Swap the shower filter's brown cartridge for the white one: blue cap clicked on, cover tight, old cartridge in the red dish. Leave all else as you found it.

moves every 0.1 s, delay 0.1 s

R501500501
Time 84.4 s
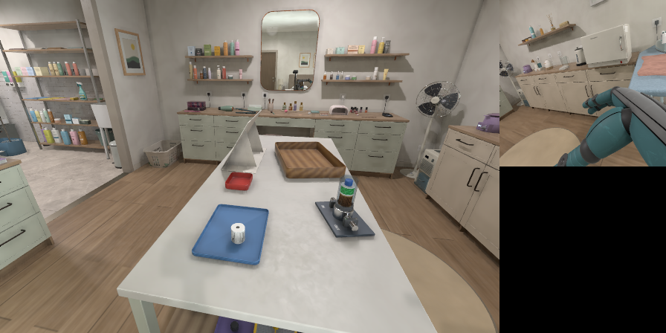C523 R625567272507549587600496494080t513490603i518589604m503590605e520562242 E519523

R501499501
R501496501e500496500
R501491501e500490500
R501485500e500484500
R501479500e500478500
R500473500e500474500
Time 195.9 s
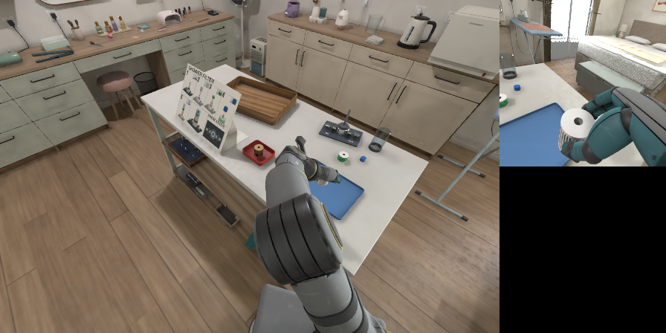C548 R561638365518583553595500468036t514516604i517565605m503565605e514563281 E516548

B492439585
B492439585
B491439585
B491439584
Rt500520495m501494498 B491440583
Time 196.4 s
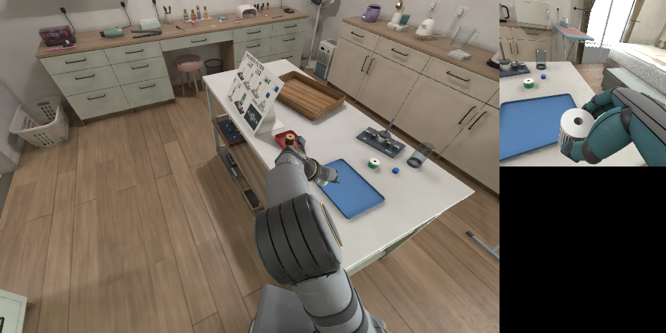C548 R561638365518583553595500468036t514516604i517565605m503564605e514563281 E516548

B492442580
B492444578
B492446575
B492449570
B493453566
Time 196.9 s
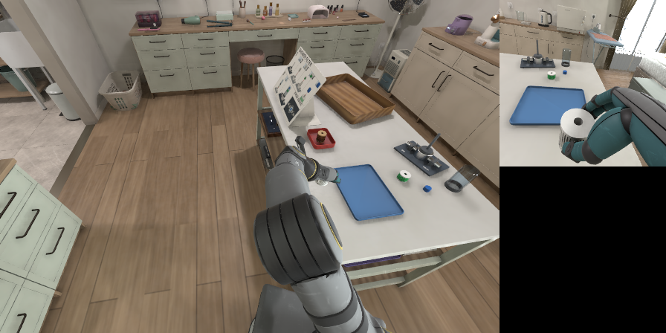C548 R561637365518583553595500468036t513516604i517565605m504565605e514563281 E516548

B493456561
B493460556
B494464549
B495469543
B495474537
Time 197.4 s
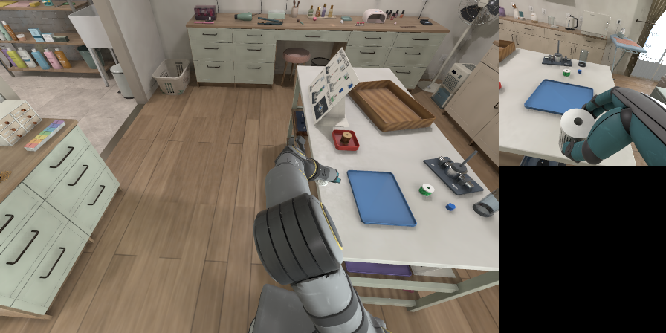C548 R561637365518583553595500468036t512516604i517565605m504565605e514563280 E516548

B495479530
B497484522
B498489515
B499494508
B500497502
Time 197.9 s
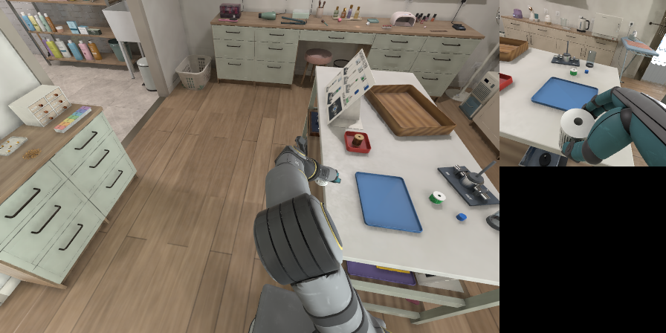C548 R561638365518583553595500468036t512516604i517565605m504565605e515563279 E516548

B501494500
B502487501
Rt502520495 B503479501
B503472501
B504466502
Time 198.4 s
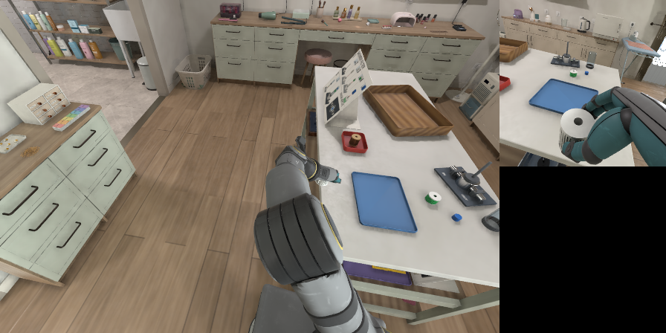C548 R561638365518583553595500468036t513516604i517565605m504565605e514563279 E516548

B506460503
B507454503
B507448503
B507444503
B508440504
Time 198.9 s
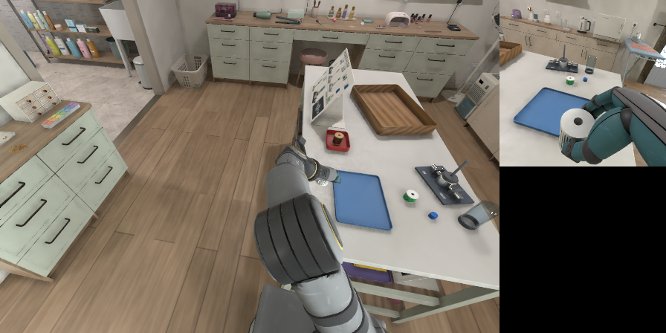C548 R561638365518583553595500468036t513516604i517565605m504565605e513563279 E516548

B509436504
B509433504
B509430504
B510428504
B510428505
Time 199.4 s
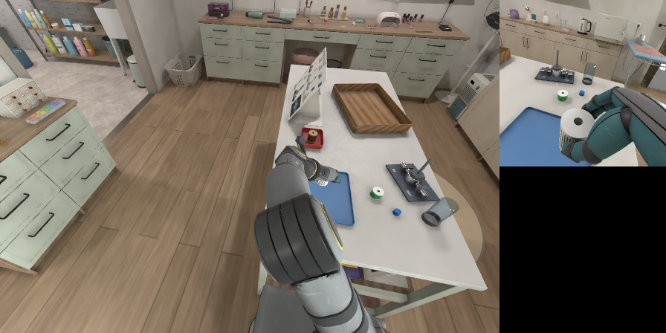C548 R561638365518583553595500468036t513516604i517565605m504565605e512563279 E516548

B510428505
B510428504
B510428504
B509430504
B509433504
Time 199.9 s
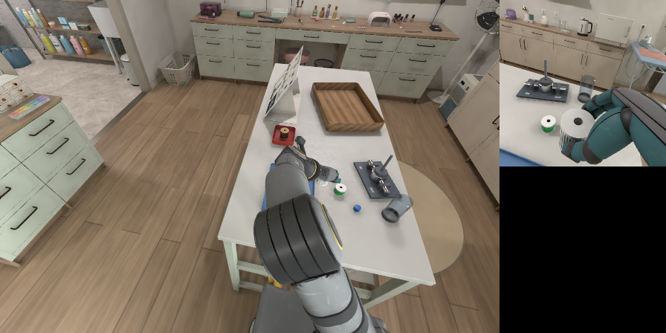C548 R561638365518583553595500468036t513516604i517565605m504565605e511563279 E516548

B509436504
B508439504
B507444504
B507449503
B507454503
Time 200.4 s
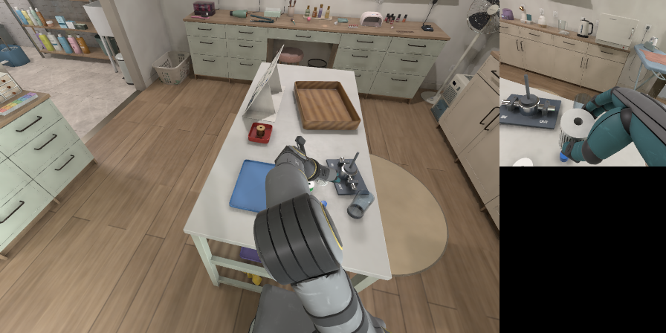C548 R561638365518583553595500468036t513516604i517565605m504565605e512563279 E516548

B506459503
Rt503520495 B505465502
B503472501
B502479501
B502486501
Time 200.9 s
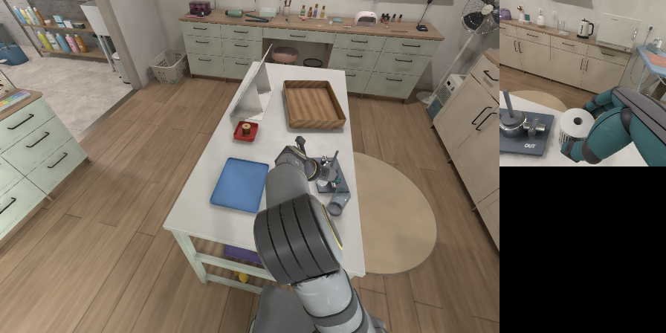C548 R561638365518583553595500468036t514516604i517565605m504564605e514563279 E516548

B501493501
hold
hold
hold
hold
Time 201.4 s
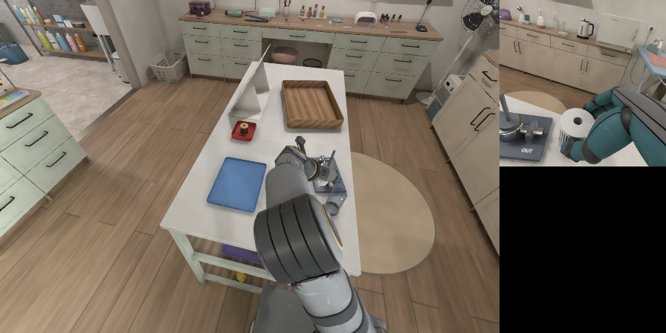C548 R561638365518583553595500468036t514516604i517565605m504564604e515563279 E516548

B502500501
B511500504
Rt500520495i500485497 B524501509
B534502513
B533502512
B522501508
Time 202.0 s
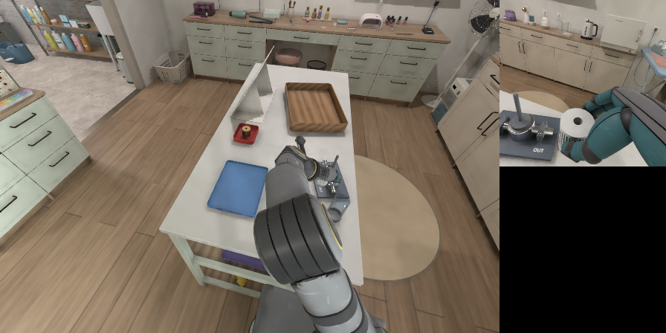C548 R561638365518583553595500468036t513516604i518565605m504564605e515563279 E516548

hold
hold
hold
hold
hold
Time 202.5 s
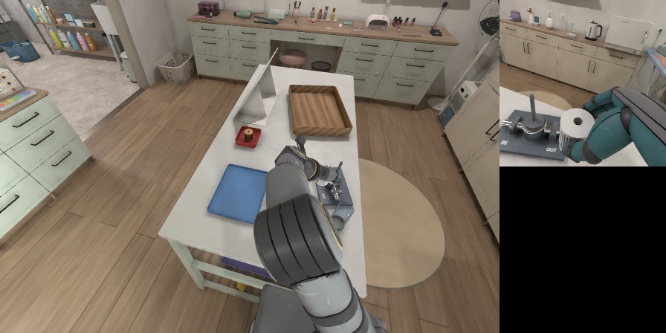C548 R561637365518583553595500468036t513516604i518565605m504565605e515563279 E516548

R501498500
R503495501
R512492510
R524491520t503520495
R536495529
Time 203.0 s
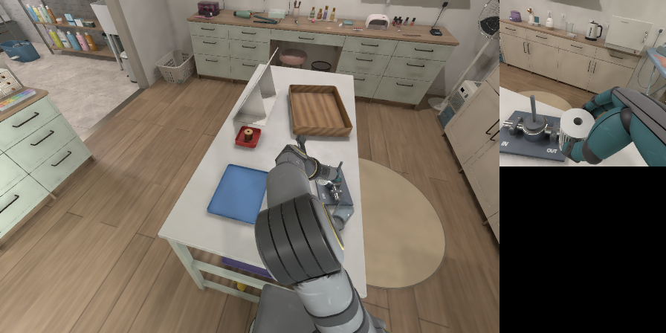C548 R561636366518583553595500468036t513516604i518565605m504565605e516562279 E516548

R542501535500501500500
R546506537
R546510537
R543510534
R538510529
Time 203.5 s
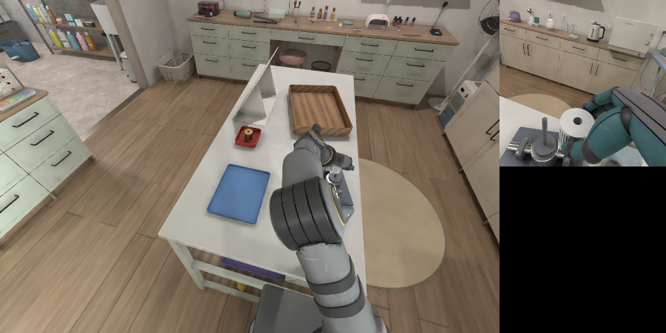C548 R576637379518583552594500467036t514516604i518565605m504565604e522569291 E516548

R526507520
hold
hold
hold
hold
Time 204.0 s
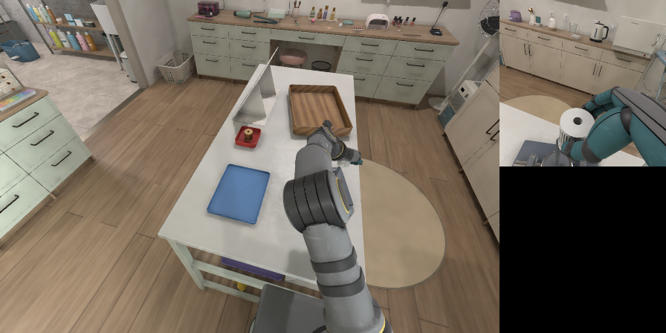C548 R586640386518583553595500467036t514516604i518565605m504565604e527574299 E516548

hold
R503501505500500499500
R504502510
R504503514
R504504515
R503505511t501520495
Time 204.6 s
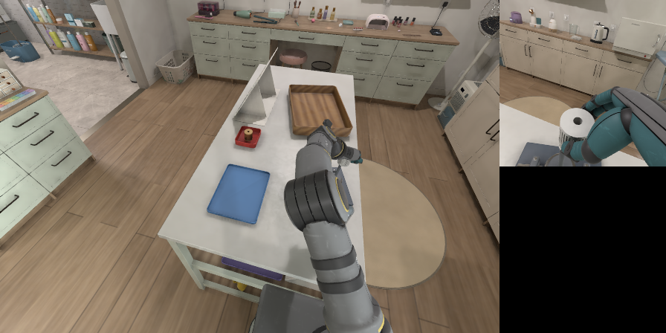C548 R587640389519583553594499467036t514516604i518565605m504565604e528576301 E516548

R502506506
R502506502
R501507501
R501505500
hold
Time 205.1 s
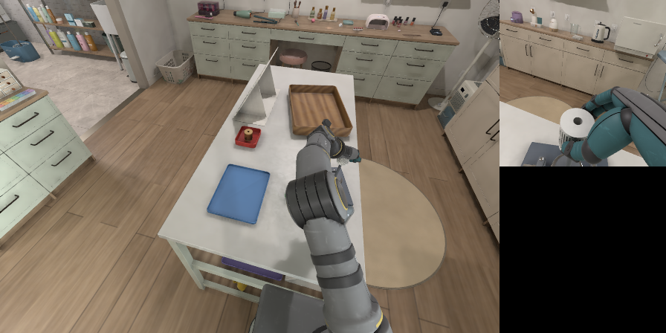C548 R587642392519583553595499467036t514516604i518565605m504565604e530579303 E516548

hold
hold
R501507500
R501516500
R501526500
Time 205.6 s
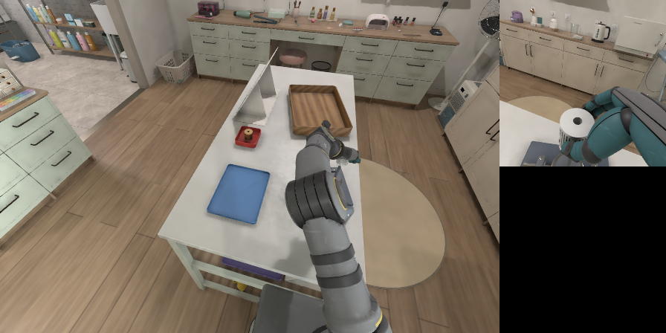C548 R587644392519583553595499467036t514516604i518565605m504565604e529580303 E516548

R501533500
R501536500
R501537500
R501534500
R501529500
